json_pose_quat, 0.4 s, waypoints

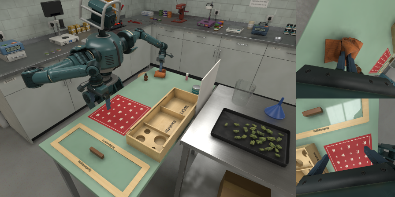R 338 -355 174, 0 0 -100, -100 -1 0, 110. L 272 384 45, 21 -48 -85, 35 -78 52, 7. Base. Camera 982 -828 763, -46 66 -59, 82 57 0
{"right": {"position": [0.338, -0.355, 0.174], "rotation": [0.000, 0.711, -0.703, 0.000], "gripper": 0.110}, "left": {"position": [0.272, 0.384, 0.045], "rotation": [0.266, 0.941, 0.200, 0.055], "gripper": 0.007}, "base": [0.000, 0.000, 0.000]}

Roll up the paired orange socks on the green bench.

{"right": {"position": [0.338, -0.355, 0.173]}, "left": {"position": [0.271, 0.386, 0.045], "rotation": [0.259, 0.943, 0.203, 0.052], "gripper": 0.008}}
